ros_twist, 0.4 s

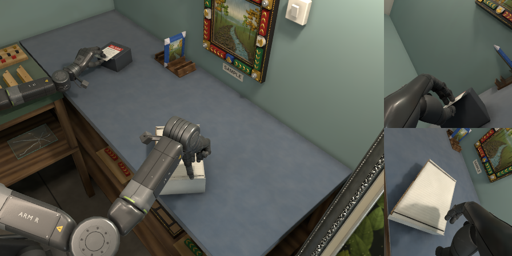R 571 -266 137, 3 -22 -98, 63 76 -15, 57, tips 15 11 124, 24 83 125, 7 83 125, -10 40 66, -21 39 59. L 546 518 78, 76 41 -50, -44 -24 -87, 6, tips 15 -36 124, 24 -57 125, 6 -58 125, -10 -40 66, -22 -39 59. Base. Camera 251 -824 928, 35 62 -70, 87 -49 0

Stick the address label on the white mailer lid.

right_twist: {linear: {x: -0.001, y: -0.001, z: 0.001}, angular: {x: 0.00, y: 0.00, z: 0.00}}
right_gripper: {position: 0.057}
right_thumb: {thumb_x: 0.000, thumb_y: 0.000, thumb_z: 0.000}
right_index: {index_x: 0.000, index_y: 0.000, index_z: 0.000}
right_middle: {middle_x: 0.000, middle_y: 0.000, middle_z: 0.000}
right_ring: {ring_x: 0.000, ring_y: 0.000, ring_z: 0.000}
right_little: {little_x: 0.000, little_y: 0.000, little_z: 0.000}
left_twist: {linear: {x: 0.008, y: 0.004, z: 0.004}, angular: {x: 0.00, y: 0.00, z: 0.00}}
left_gripper: {position: 0.000}
left_thumb: {thumb_x: 0.001, thumb_y: -0.009, thumb_z: -0.002}
left_index: {index_x: 0.000, index_y: 0.001, index_z: 0.000}
left_middle: {middle_x: 0.000, middle_y: 0.008, middle_z: 0.000}
left_ring: {ring_x: 0.000, ring_y: 0.000, ring_z: 0.000}
left_little: {little_x: 0.000, little_y: 0.000, little_z: 0.000}
cmd_vel: {linear: {x: 0.000, y: 0.000}, angular: {z: 0.000}}
